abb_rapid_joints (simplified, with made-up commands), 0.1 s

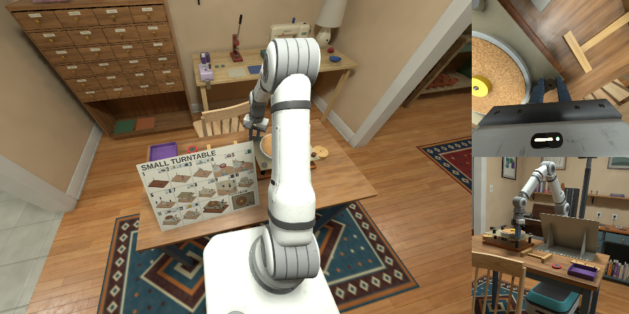R joints 8 38 100 0 42 -156, 606 -72 907, 0 0 -100, 53 85 0, 24. Torso joints 518. Base. Head -11 51. Camera -2 136 1546, 61 -11 -78, -18 -98 0
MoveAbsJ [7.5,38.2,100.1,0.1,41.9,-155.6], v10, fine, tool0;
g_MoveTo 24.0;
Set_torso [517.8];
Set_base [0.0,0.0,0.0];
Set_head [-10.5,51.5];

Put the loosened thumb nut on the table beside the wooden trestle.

MoveAbsJ [7.5,38.2,100.1,0.2,41.9,-156.8], v10, fine, tool0;
g_MoveTo 14.2;
Set_base [0.1,0.0,0.0];
